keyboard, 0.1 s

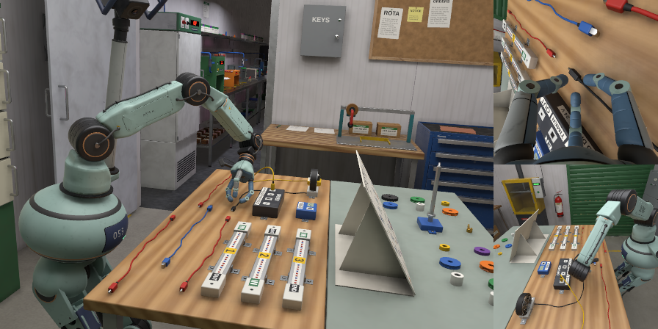R -11 523 1549, -19 67 -72, 17 74 65, 28, tips 0 -22 146, 19 11 147, -19 11 147. Base. Camera 561, 1 25 97, 100 -5 0

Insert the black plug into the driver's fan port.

> a2 f5 s6 q1 j1 x1
